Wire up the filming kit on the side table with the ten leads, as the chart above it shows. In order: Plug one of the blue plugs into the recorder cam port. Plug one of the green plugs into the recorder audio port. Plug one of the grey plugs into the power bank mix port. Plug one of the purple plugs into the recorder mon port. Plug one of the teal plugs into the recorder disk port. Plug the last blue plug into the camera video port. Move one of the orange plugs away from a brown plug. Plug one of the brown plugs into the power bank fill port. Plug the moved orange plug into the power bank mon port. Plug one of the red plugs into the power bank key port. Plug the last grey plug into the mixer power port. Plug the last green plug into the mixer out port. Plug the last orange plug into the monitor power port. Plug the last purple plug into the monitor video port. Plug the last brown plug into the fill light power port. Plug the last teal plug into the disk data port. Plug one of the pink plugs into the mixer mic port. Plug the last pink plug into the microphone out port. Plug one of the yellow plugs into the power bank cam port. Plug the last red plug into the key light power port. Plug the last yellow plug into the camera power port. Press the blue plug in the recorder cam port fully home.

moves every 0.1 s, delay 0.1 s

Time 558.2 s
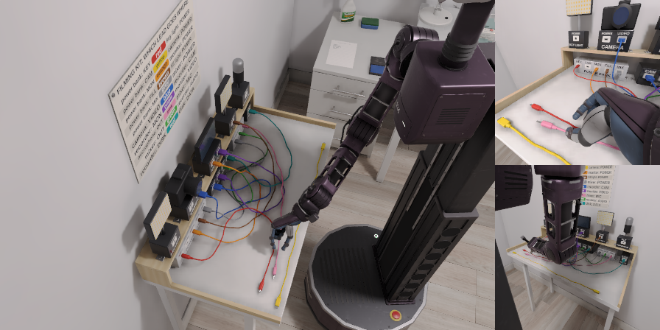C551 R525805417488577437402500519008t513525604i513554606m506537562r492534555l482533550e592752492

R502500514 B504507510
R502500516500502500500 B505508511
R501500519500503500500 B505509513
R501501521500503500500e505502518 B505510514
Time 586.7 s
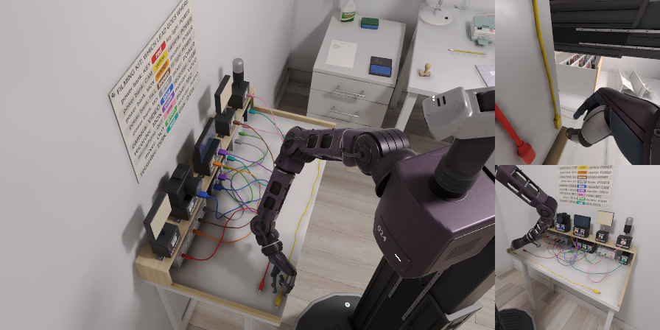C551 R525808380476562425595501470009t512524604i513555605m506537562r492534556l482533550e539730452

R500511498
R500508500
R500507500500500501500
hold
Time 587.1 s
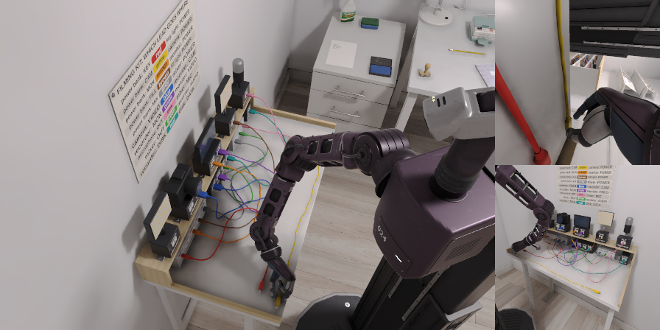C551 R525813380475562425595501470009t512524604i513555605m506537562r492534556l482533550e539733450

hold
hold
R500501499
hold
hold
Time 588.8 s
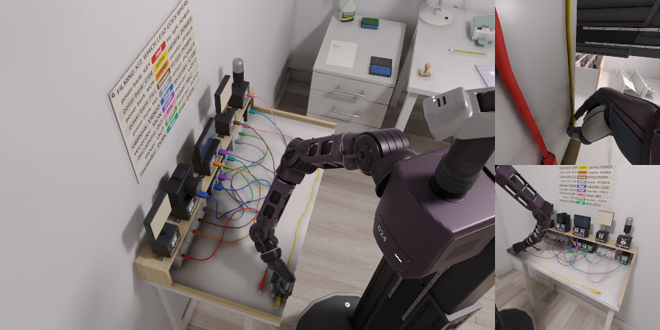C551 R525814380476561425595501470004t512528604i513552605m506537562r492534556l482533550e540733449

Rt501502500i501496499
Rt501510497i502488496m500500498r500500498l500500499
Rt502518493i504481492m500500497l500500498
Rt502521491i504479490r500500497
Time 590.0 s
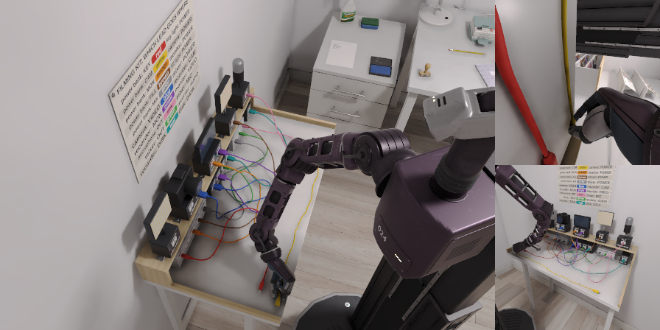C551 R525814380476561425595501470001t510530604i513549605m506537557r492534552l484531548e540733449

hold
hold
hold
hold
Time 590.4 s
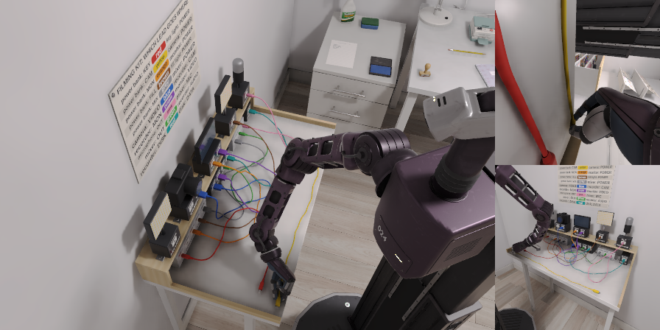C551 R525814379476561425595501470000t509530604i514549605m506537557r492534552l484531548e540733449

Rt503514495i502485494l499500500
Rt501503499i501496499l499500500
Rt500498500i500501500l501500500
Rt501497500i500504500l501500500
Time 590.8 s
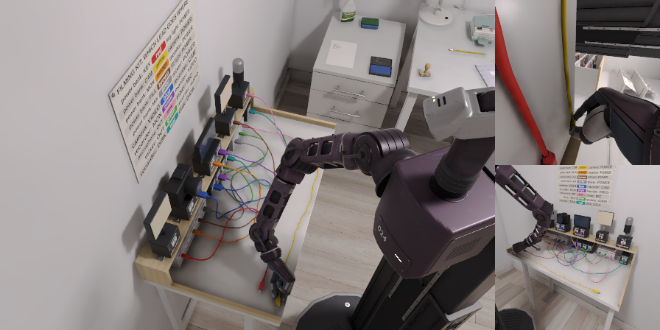C551 R525814380476561425595501470003t508528604i514549605m506537557r492534551l483531548e540733449

Rt501497500
hold
Rt500499500i500504501
hold
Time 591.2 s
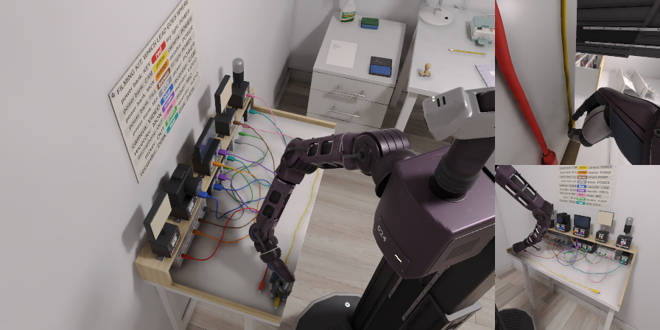C551 R525814380476561425595501470006t509525604i514551605m506537557r492534551l483530548e540733449

Ri500504501
Ri500505501
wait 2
R500500499501497500500t501498500i500507500m500500502r500500501l500501501
R499499499501494500500t502497500i499507500r500500502
R498498498500493501500t503498500i499507500r500500503
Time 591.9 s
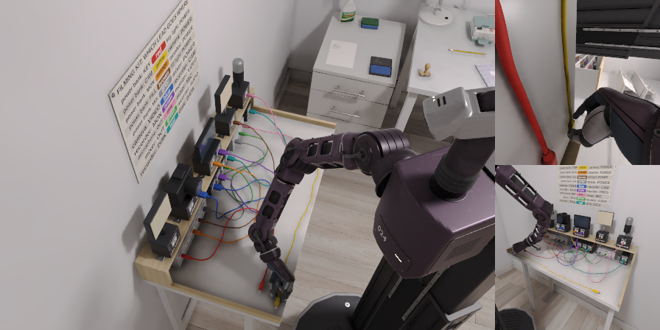C551 R524814380478562424596501473011t510524604i513558605m506537559r492534552l483531549e538733448

R498498498500494501500i499501500m500500503r500500502l500501500
R499498499500496500500i500497500r500500502l500501500
R500499499t501499501i500496500
Rm500500501l500501501
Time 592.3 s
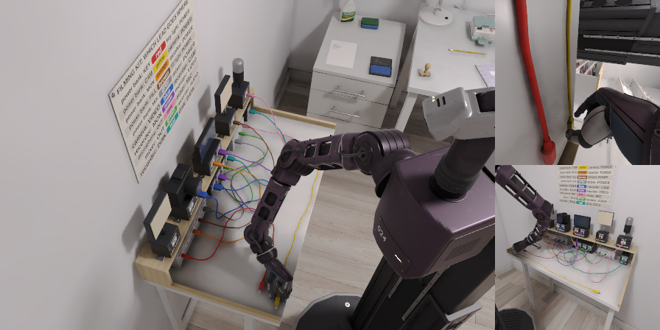C551 R524813379483562423598502479012t512523604i513558605m506537561r492534555l483532549e537733447

hold
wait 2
R500501498500497500500
R499501498500495500500
R499501498500496500500
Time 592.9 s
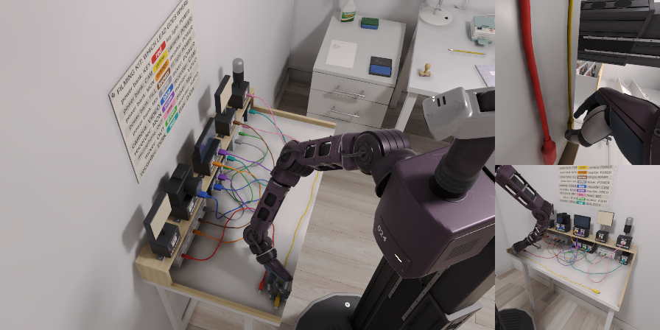C551 R524813379485561422598501483012t512522605i513557605m506537562r492534555l483533550e536733446

hold
hold
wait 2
Rt500506500i500496500
hold
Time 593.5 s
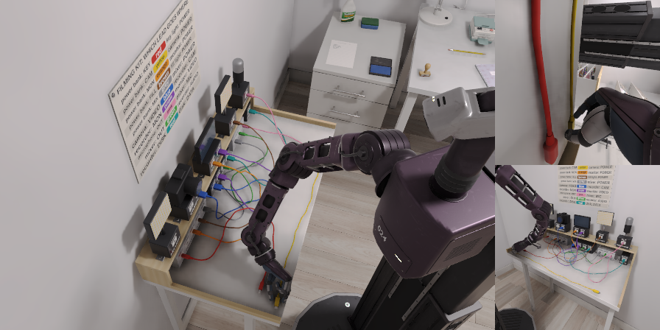C551 R524813379487561422599501484011t513523605i513556605m506537562r492534555l483533550e535734445

Rt500506500i500495500
Rt500506500i500495500
Rt500506500i500495500
Rt500504499i500497499
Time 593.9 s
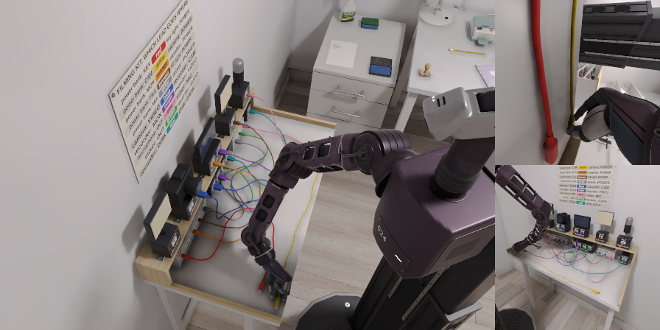C551 R524813379487561422599501484003t512529605i513552606m506537562r492534555l483533550e535734445

Rt501510496i502490496m500500499r500500499l500500499
Rt502517493i503484493m500500497r500500497l500500498
Rt502519492i503482493
Rm500500497l501500498
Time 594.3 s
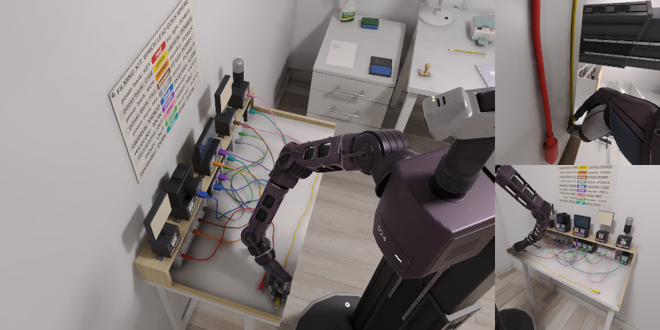C551 R524813379487561422599501484001t513530604i513550605m506537560r492534553l482533548e536734445

Rm500500497r500500498l501500498
Ri503482493r500500498
Rm500500497r500500498l500500498
hold
Rm500500498r500500498l500500498
Rm500500498r500500498
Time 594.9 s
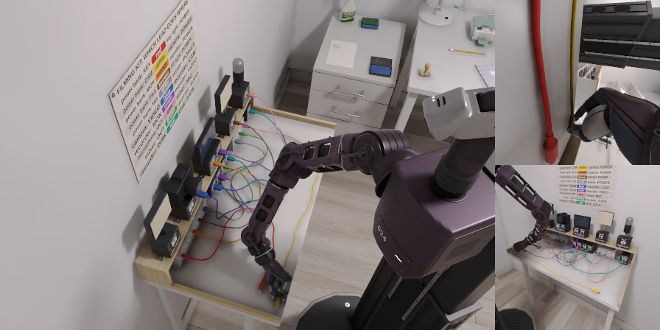C551 R524813379487561422599501484000t512531604i513551605m506537554r492533549l483533544e535734445

hold
Rr499501499l501499501
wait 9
R501496499
R500490500
R495482503500504500500
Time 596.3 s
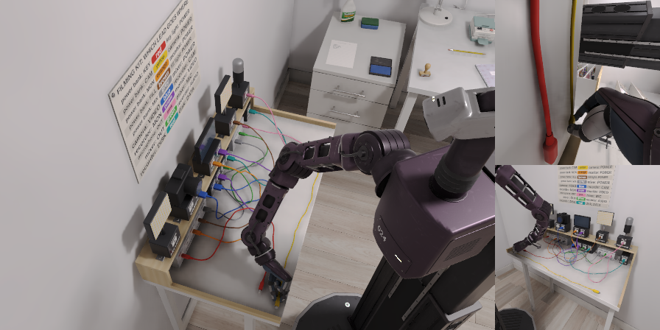C551 R524812379487561422599501484000t512531604i513551605m506537554r491534549l483532545e535732446

R489475508500510500500
R481470514500519500500
R474468519500526500500
R472473520500530500500
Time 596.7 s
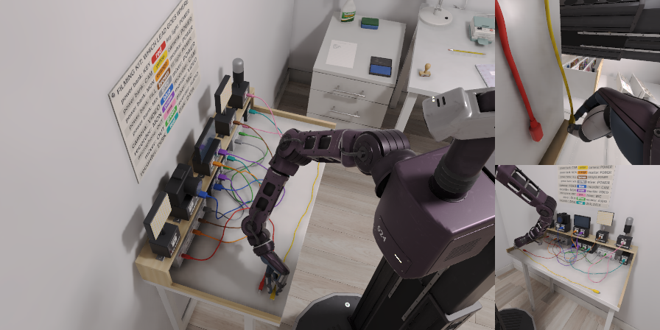C551 R518802383472562426594501466000t512531604i513551605m506537554r491534549l483532545e537724458

R471479520500532501500
R471486519500532501500
R472490519500531500500
R472494518499532500500
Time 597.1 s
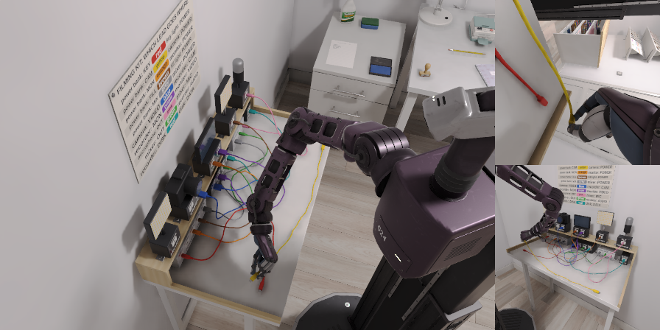C551 R504794392443562446570502429000t512531604i513551605m506537554r491534549l483532545e544718466

R471498517500532501500
R470500518500532501500
R469501518500532500500
R467503519500532500500
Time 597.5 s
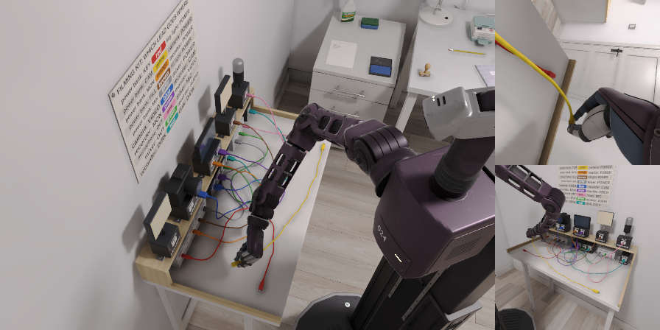C551 R492793401425562475532502405000t512531604i513551605m506537554r491534549l483532545e552721467

R465504521500532500500
R462507522500531501500
R460508522500529501500
R464509517500521500500
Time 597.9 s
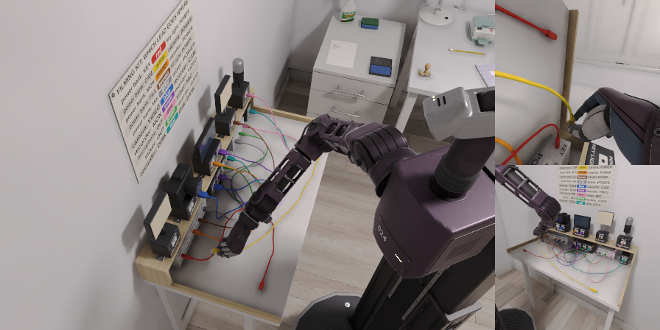C551 R477796411422562509489501401000t512531604i513551605m506537554r491534549l483532545e557731461

R471508512501512500500
R481506506
R490504502
hold
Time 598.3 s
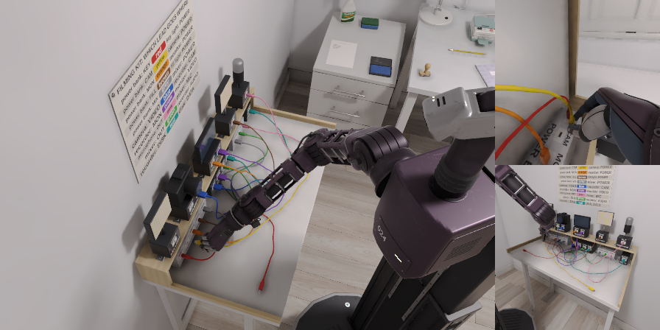C551 R466799416425562522474502403000t512531604i513551605m506537554r491534549l483532545e553734457

R499499499
R500499499
hold
hold
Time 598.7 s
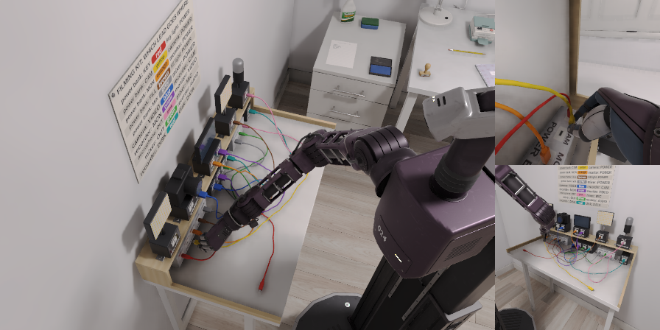C551 R466799416424562521474502403000t512531604i513551605m506537554r491534549l483532545e553734456

R497505500498501500500
R494511502496501500500
R492513503495501500500
R492512503495501499500
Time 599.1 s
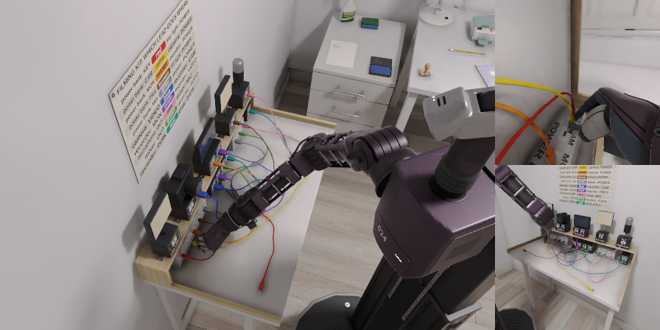C551 R464802417425563519473498404000t512531604i513551605m506537554r491534549l483532545e552736453

R493507502
R495503501
R498501500
hold
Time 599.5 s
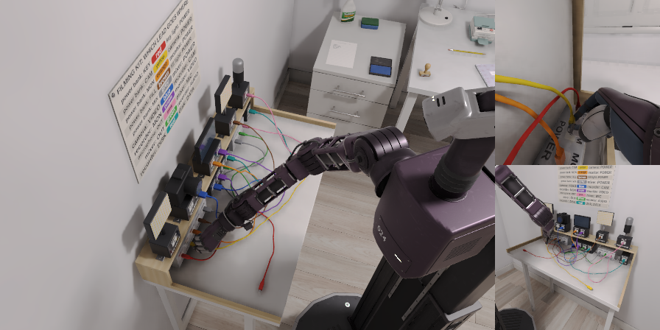C551 R461805418425564518473495404000t512531604i513551605m506537554r491534549l483532545e549737451

hold
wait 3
R500500500500500501500
R500500500500501502500
R499500500
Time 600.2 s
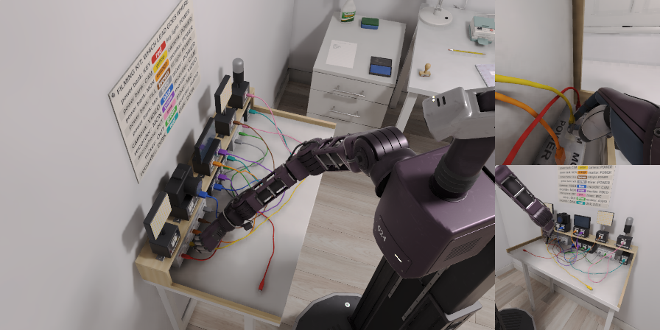C551 R461805418425563518472495404000t512531604i513551605m506537554r491534549l483532545e550737451

R498500500
R497499500
R497499500
hold
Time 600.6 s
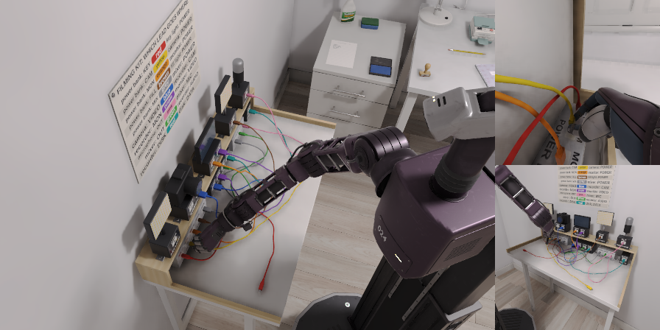C551 R461805418425563519472495404000t513531604i513551605m506537554r491534549l483532545e549737450

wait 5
R500500499
hold
hold
R499499499
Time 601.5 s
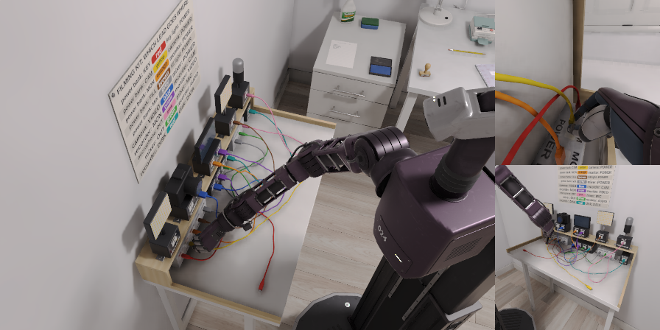C551 R461805418425563519472495404000t513531604i513551605m506537554r491534549l483532545e549737450

R498499500
R497500500
R496500500
R497500500
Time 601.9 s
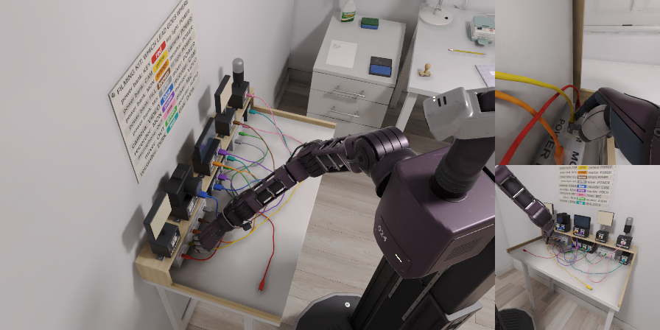C551 R460804418424563519472495404000t513531604i513551605m506537554r491534549l483532545e549737450

hold
hold
Rt501511496i502488496m499500508r500500506l499501504
Rt502524489i504476489m499500506r500500504l499501503
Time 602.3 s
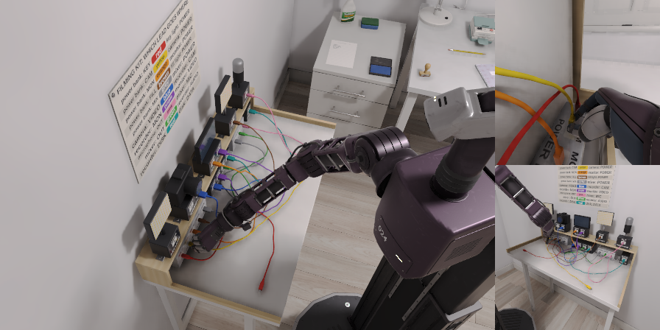C551 R460804418424563519472495404000t514531604i513551605m506537555r492534550l483532546e549737450

R497501501501499500500t504534481i507467480m500500501r500501500l500501500
R497501502r500500498
R496500502502499500500r500500498
R495500502m500500497r500500498l501501498
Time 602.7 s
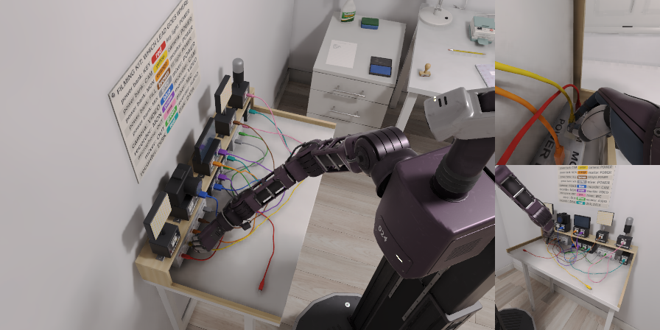C551 R460804418424563518473496404000t514532604i513550605m506537557r492534550l482533546e548737450

R494500502502500499500
R493501503
Rm500501498r500501498l500500498
hold
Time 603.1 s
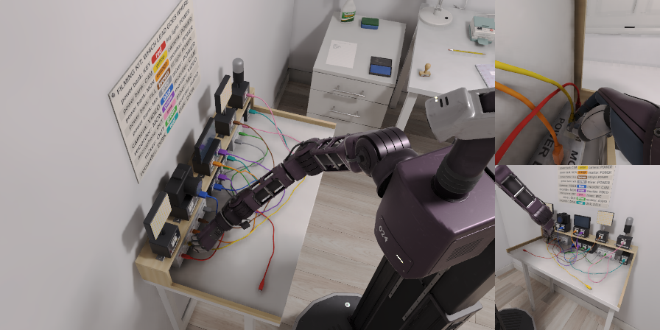C551 R459804418425563519474497404000t515532604i513551605m506537554r492535549l482534544e547736451

hold
R494501502502500500500
R494501503
R493501503503500499500
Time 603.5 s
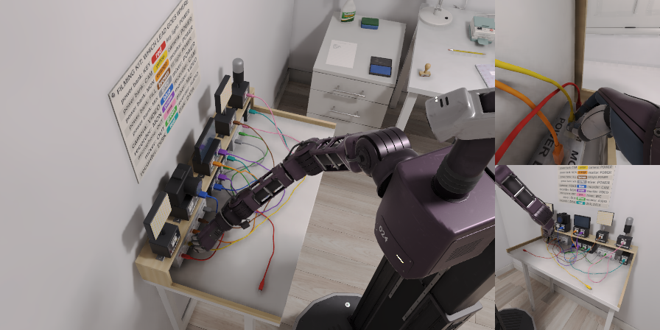C551 R459804419425563519474498403000t515532604i513551605m506538553r492535547l482534543e546736451

R493501503503501499500
R492500503503501499500t501532481r500501499l500501500
R492501504503501500500
hold
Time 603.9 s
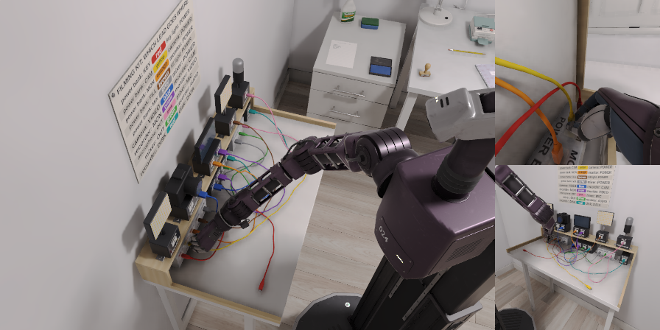C551 R459804419426563521474502403000t517533604i513551605m506538553r492536547l482534543e545735451

Rt499531483l500501500
hold
hold
hold
R493501503502499499500t498530482i507466479
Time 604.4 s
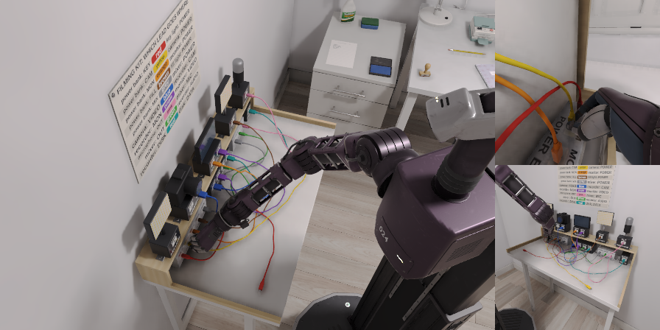C551 R459804419425563521474502403000t517533604i513551605m506538553r492536547l482535543e545735451

R493501504504497499500
R493500504505497499500
R493500504505497499500
R492501504504497499500t497529483i507465479
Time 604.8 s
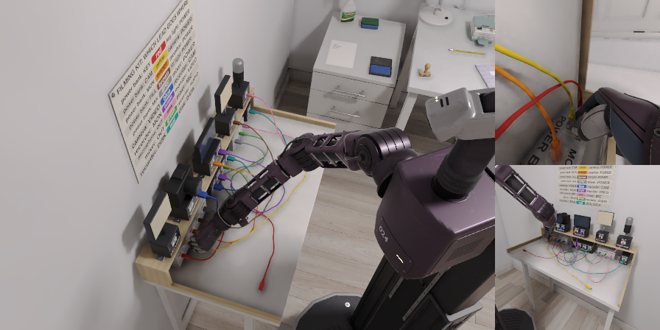C551 R459804419425563521479508403000t517534603i513552605m506538553r492536547l482535543e542732452

R492501504504497499500
R493501504503498499500
hold
Rt496528484
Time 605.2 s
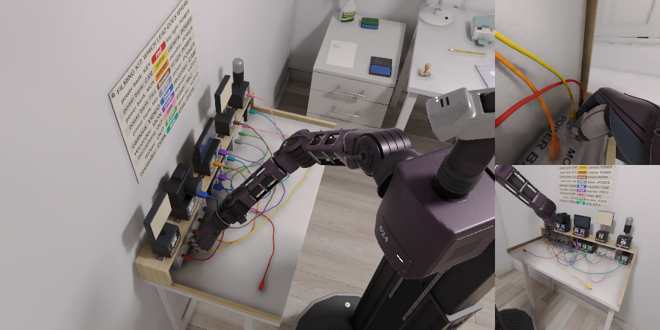C551 R458804419426564520483511402000t517534603i513552605m506538553r492536547l482535543e540730453

hold
hold
R492501504501500500500
R492501505501498500500
R492501505501497501500t495528484i507464478
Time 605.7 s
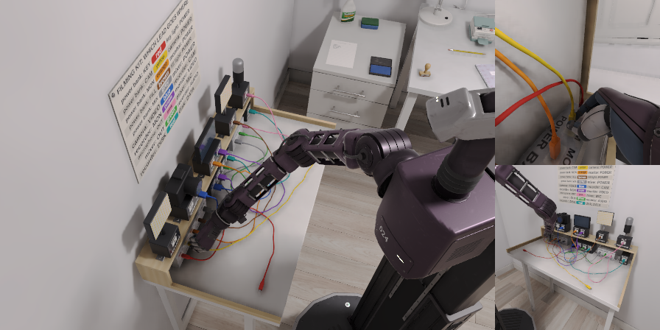C551 R458804419425564519485511402000t517534603i513552605m506538553r492536547l482535543e539729453

R492501505501498501500
R492501505501498500500
R494501503500498500500
R493501503
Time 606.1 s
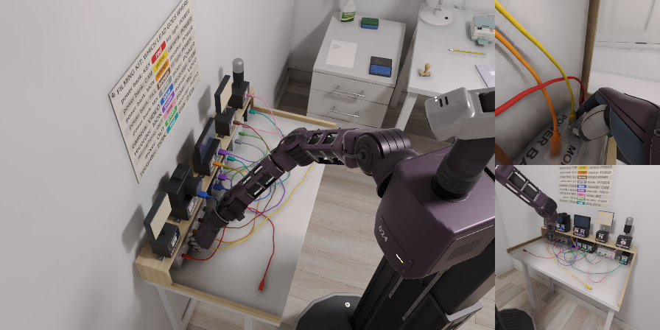C551 R458804420424564516489511401000t514534603i513553606m506538553r492536547l482535543e538729453

hold
R494501503501500500500
hold
hold
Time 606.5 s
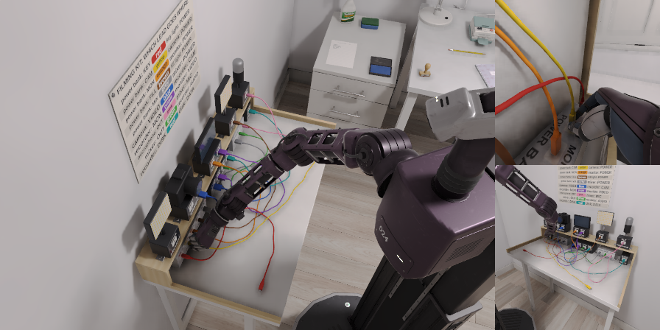C551 R458804420424564515490511401000t514534603i513553606m506538553r492536547l482535543e538728453

R493501502499502501500
R493501503497502502500t497527485
R492501503496503502500
R492502502496503502500
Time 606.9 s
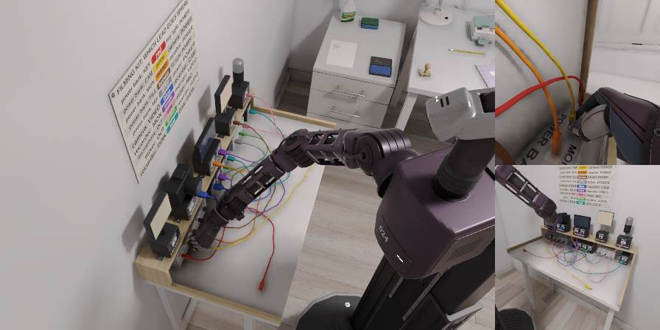C551 R458805420424563513488507401000t514534603i514553606m506538553r492536547l482535543e539730452

R492501502496503502500
R492501503496503501500
R492501503498502501500
hold
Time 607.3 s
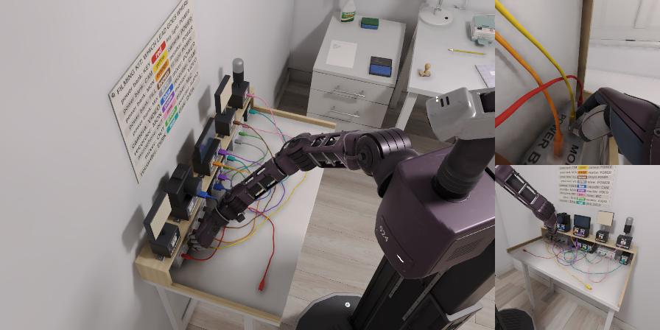C551 R457805420423563512485501401000t513533603i514552605m506538553r492536547l482535543e541732451

hold
R493501502
hold
hold
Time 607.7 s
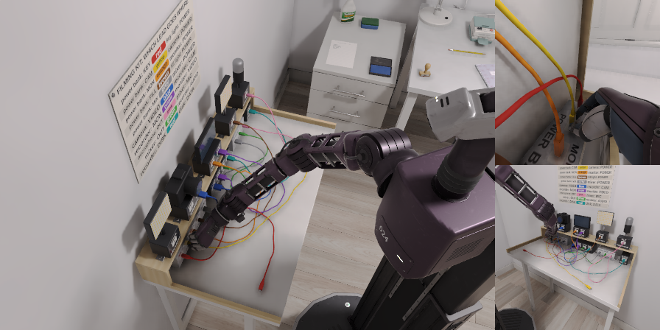C551 R457805420423562512485501401000t512533603i514552605m506538553r492536547l482535543e541732451

R493501502500502500500
R493501501499504501500
R493501501498505501500
R492501501498505501500t501529484
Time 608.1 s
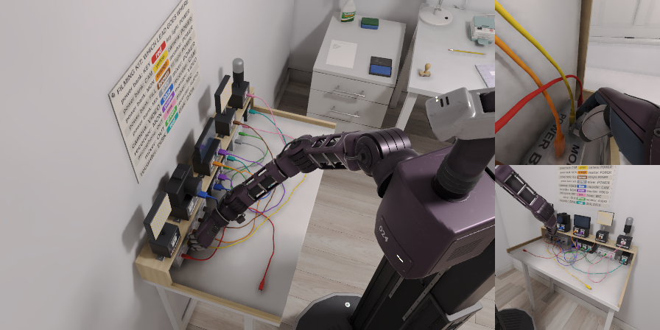C551 R457805420423562513482499402000t512533603i514552605m506538553r492536547l482535543e541733451

hold
hold
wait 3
R495500501t501516494i503480492
R497500501t501500500i500499500
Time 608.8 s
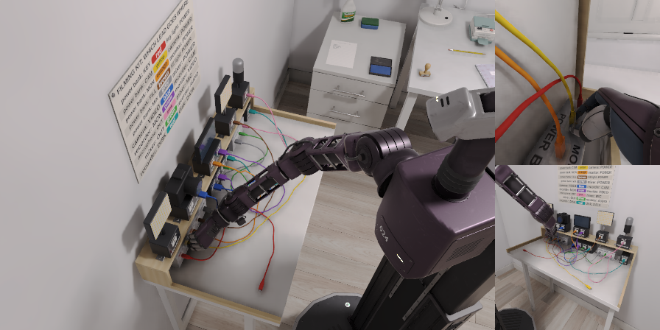C551 R457805420423562515480498402000t511533603i514551605m506538553r492536547l482535543e543734450

R499500501500500500500t500498500i501502500
R501500500t500496500i501504500
R503498499
R505494498t499497500
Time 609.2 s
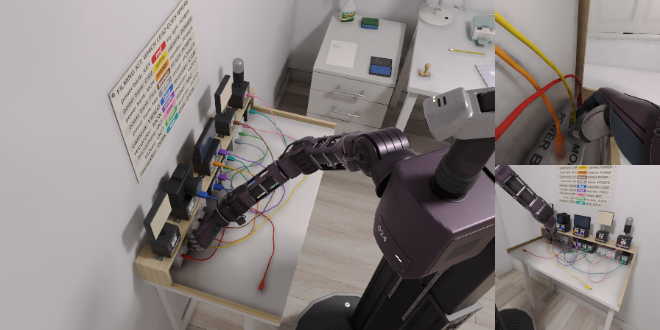C551 R457805420423562514480497402004t512530604i514555605m506538553r492536547l482535543e544734451

R510486496
R516478494500498500500t500497500m500500501r500499501l500499501
R527474491500490500500t501496500i500499500m500499505
R535475487500481499500i499499500m500498506r500498505l500498504
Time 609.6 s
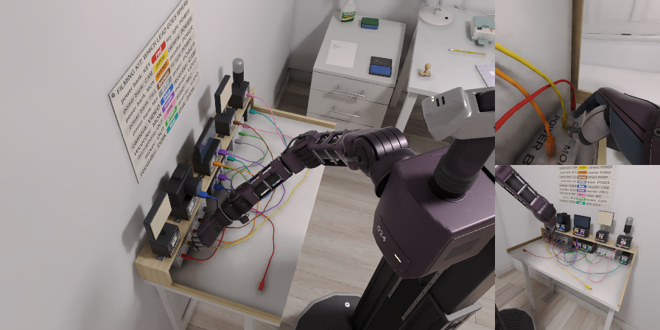C551 R462798419423562513482498402008t511527604i514556605m506538553r492536547l481535543e548729459

R539486485500473498500m500499506r500499503l500499503
R539497484501469498500t500499501m500500505r500499506l501499505
R537504485501467498500
R535505486501466498500r500500504l501500503
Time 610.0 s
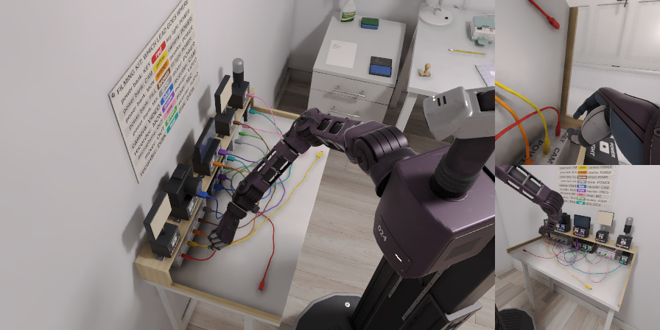C551 R477794412424564485519499402009t512524604i513555605m506536561r492534553l482533548e546719466

R533506487501466498500
R533506487501466498500t501500500l500500501
R532506487501466498500
R533506486502466499500
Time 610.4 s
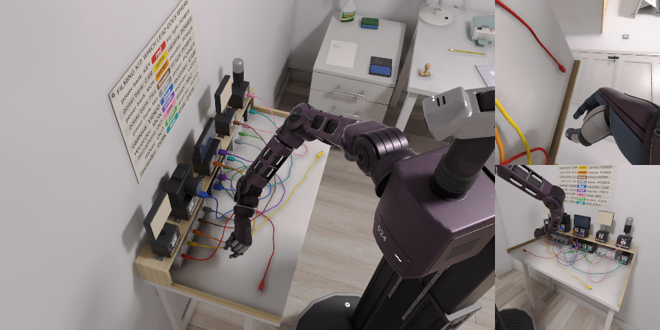C551 R491796406440565454561499421010t512524605i513555605m506536562r492534555l482533550e540717465

R534506484502466499500
R536507482502468499500
R535510482502472499500
R532512484502478499500
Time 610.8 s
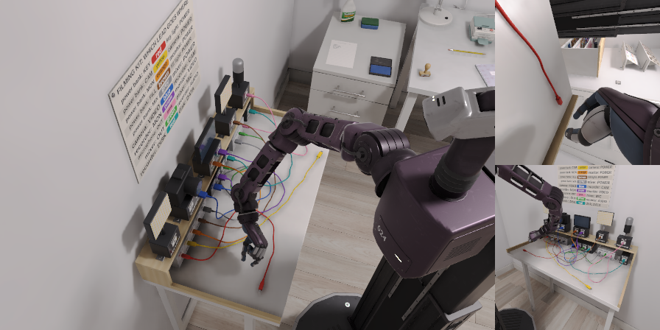C551 R504798400463567435587500451010t513524605i513555605m506536562r492534555l482533550e536718461

R521512489501487499500
R509510495
R503506498500499500500
hold
